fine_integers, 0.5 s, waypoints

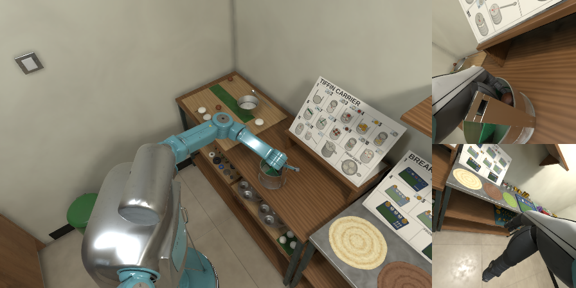R 401 -313 1052, 0 0 -100, 100 0 0, 96, tips 15 -12 123, 21 106 124, 4 106 125. L 572 387 826, 5 -6 -100, -17 -98 5, 24, tips 16 -20 125, 15 -72 126, 6 -45 66. Base. Camera 394 -407 1947, -10 65 -75, 100 5 -9
40069,-31306,105164,22221,22186,11,9600,1503,-1205,12307,2121,10566,12424,405,10635,12532,57169,38692,82610,30726,-2664,883,2376,1637,-1970,12470,1542,-7236,12583,604,-4456,6596,0,0,0

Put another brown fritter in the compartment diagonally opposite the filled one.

40090,-31301,105147,22222,22185,9,9600,1500,-1198,12309,2123,10560,12426,403,10630,12534,57164,38704,84978,30724,-2663,881,2328,1534,-2050,12471,1543,-7370,12584,604,-4356,7096,-8,24,0
